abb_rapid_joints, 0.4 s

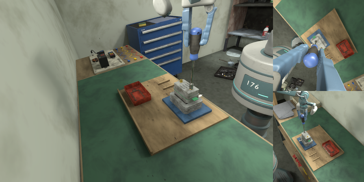R joints 11 15 103 0 62 137, 515 -98 1162, 0 0 -100, 52 -86 0, 32. Torso joints 243. Base. Camera 862 238 1317, -29 -77 -57, -87 46 -16
MoveAbsJ [11.5,14.6,103.4,0.1,61.6,137.2], vmax, fine, tool0;
g_MoveTo 32.3;
Set_torso [243.4];
Set_base [0.0,0.0,0.0];

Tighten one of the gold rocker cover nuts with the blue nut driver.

MoveAbsJ [12.1,14.0,104.1,0.2,61.8,165.9], vmax, fine, tool0;
g_MoveTo 17.0;
